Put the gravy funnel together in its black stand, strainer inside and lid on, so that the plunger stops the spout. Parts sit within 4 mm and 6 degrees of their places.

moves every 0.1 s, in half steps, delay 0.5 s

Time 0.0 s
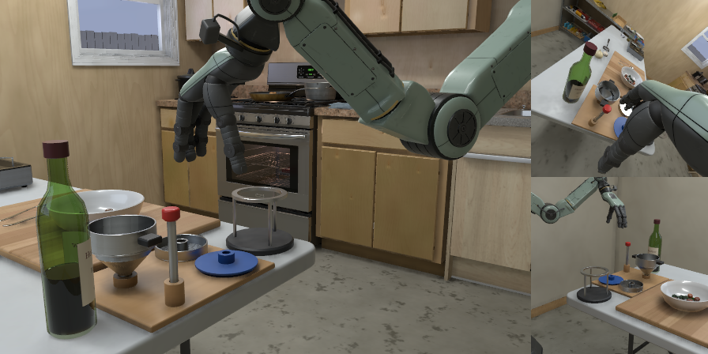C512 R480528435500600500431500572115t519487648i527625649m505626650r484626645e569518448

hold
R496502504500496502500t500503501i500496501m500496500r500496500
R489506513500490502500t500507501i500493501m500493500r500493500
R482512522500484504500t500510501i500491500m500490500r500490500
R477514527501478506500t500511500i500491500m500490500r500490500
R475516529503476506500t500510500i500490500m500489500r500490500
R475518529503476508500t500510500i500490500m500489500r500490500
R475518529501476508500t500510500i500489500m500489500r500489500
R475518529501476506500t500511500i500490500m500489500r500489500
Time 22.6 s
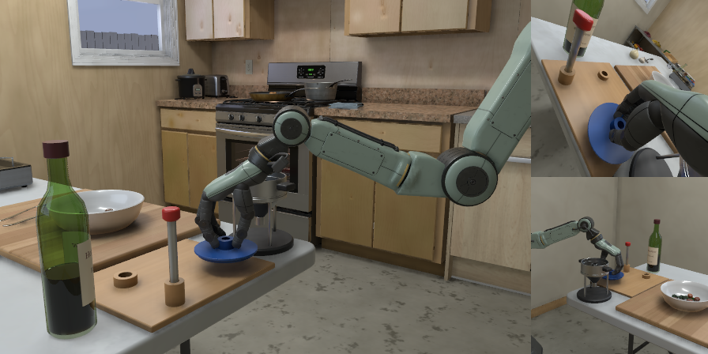C512 R480576488497600502401496511024t520535648i527576650m505579650r484572645e595546485

R522418556504500502500
R526438566502500504500
R528460573502500504500
R533484579504500502500
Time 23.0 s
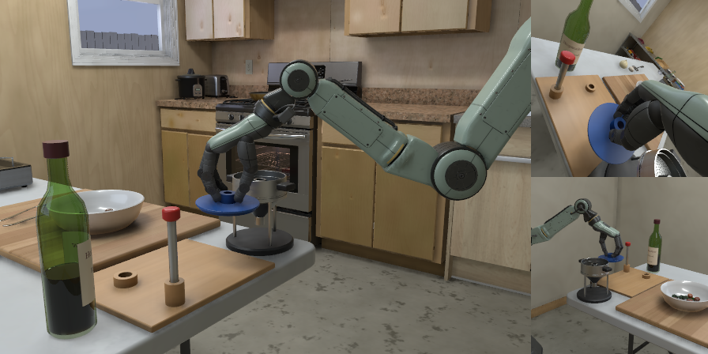C512 R482550493492600505401492511023t520535648i527576650m505579650r484572645e588542487

R533504581504500502500
R533526579504500504500
R530542571504500504500
R522548550
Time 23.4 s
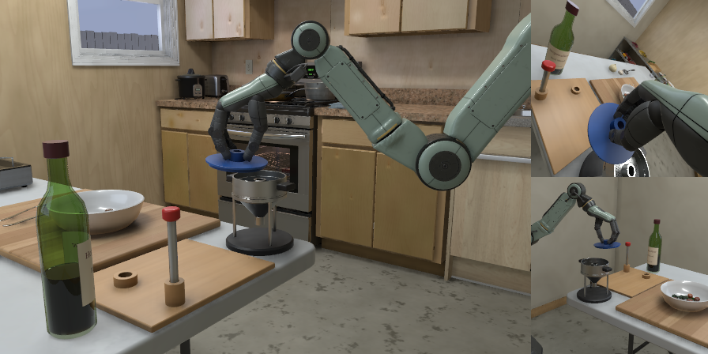C512 R488534506489599508401489511023t520535648i527576650m505578650r484572645e586540494

R511542527502500502500t500516495m501493497
R503524510t499513497i500492498m501494498
Rt499511497i500494498m501495498
hold
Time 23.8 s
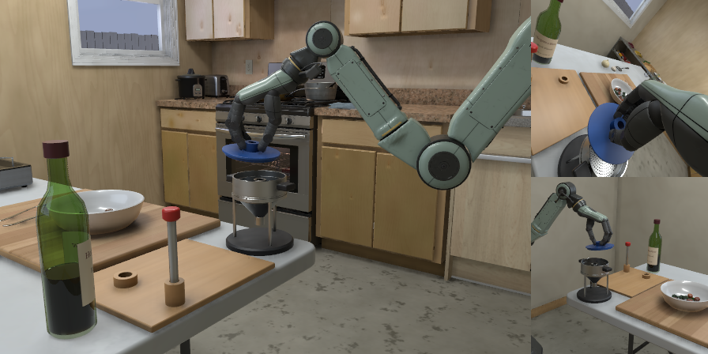C512 R495537523487599511401486510023t520535648i527576650m505578650r484572645e593544500

hold
hold
R500502500
R500506500
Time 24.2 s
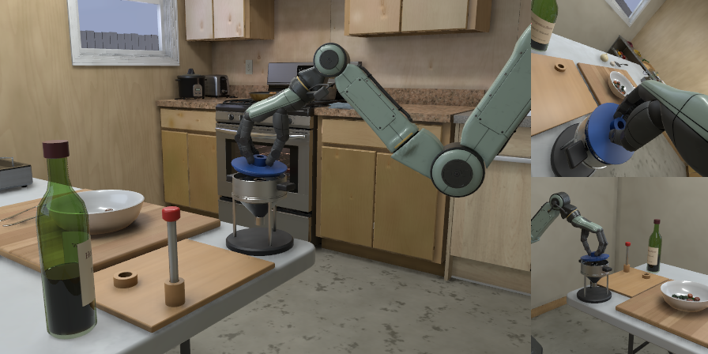C512 R497544529486598512402485510024t520534648i527576650m505578650r484572645e598546500

R500512500
R500514500
R502512500498500498500
R502510498495500494500
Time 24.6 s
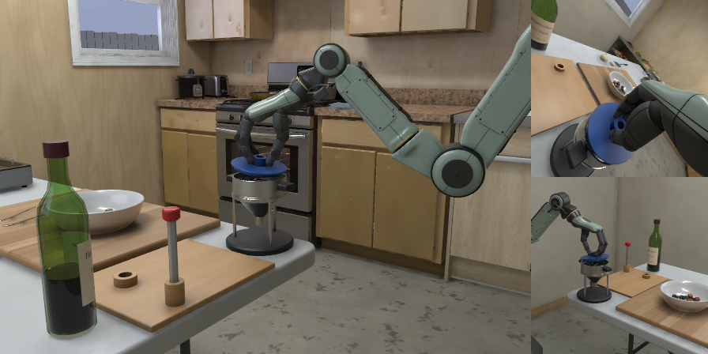C512 R497544529486598512402485510024t519534648i527576649m505579650r484572645e598546500

R498508502491500489500
R494510505486500485500t500508498i500496499m500496498
R494510505489500489500t500503500i500498500m500498500
R496508504493500493500t500499500i500501500m501500500
